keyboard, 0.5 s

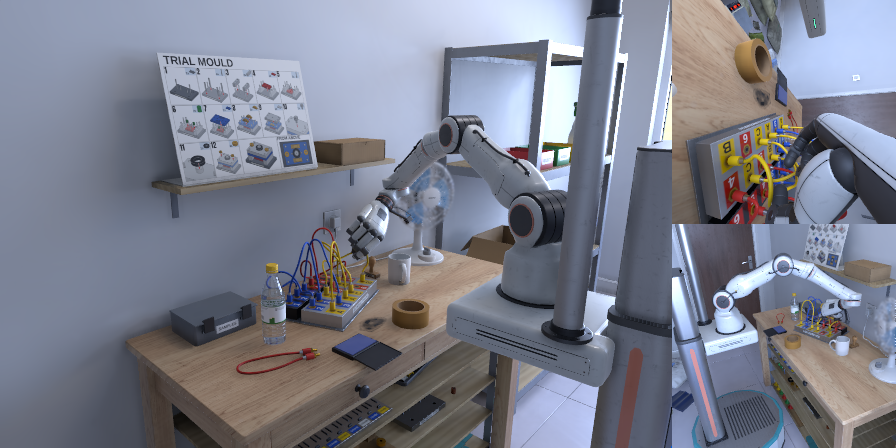R 50 507 1553, -68 74 -1, 3 1 -100, 16, tips 25 40 155, 24 93 157, 9 62 105, -14 57 94, -30 55 85. Base. Camera 641, 0 25 97, 100 0 0

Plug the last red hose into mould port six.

> d64 r80 w17 e8 x1 thumb -1 1 0
